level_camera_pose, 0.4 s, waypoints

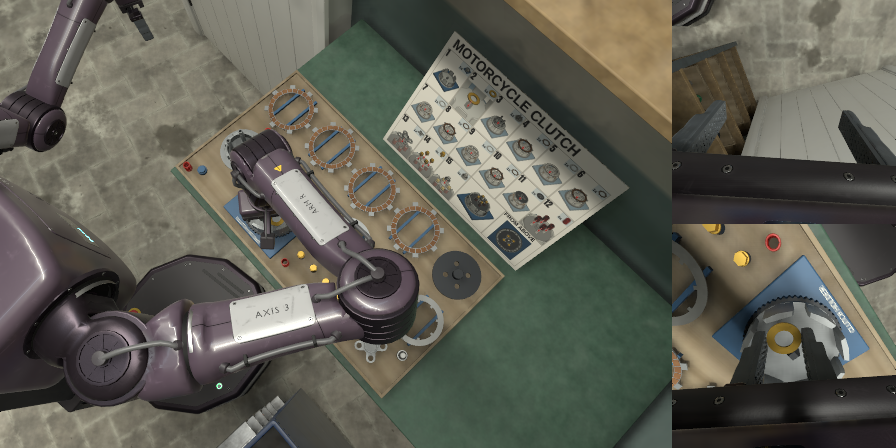R -114 964 272, 0 100 -1, -99 0 -14, 33. L -428 929 730, -1 100 0, -39 -1 92, 110. Base. Camera 1056, 1 97 26, 100 -1 0
R472741318500600499401500486033 L393732433499600500461499592110 B500500500

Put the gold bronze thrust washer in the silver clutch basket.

R468745327500600500405500468023 L393732433500600500461500592110
